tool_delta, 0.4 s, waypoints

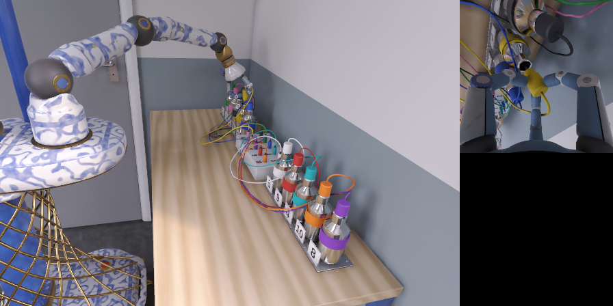R 94 371 1264, 53 85 7, 84 -53 13, 26, tips 0 -23 131, 18 10 131, -17 9 131. Base. Camera 559, 3 47 88, 100 -6 0

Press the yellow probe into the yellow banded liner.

R500499507499500500485t500524484i471484473m528485474 B500500500
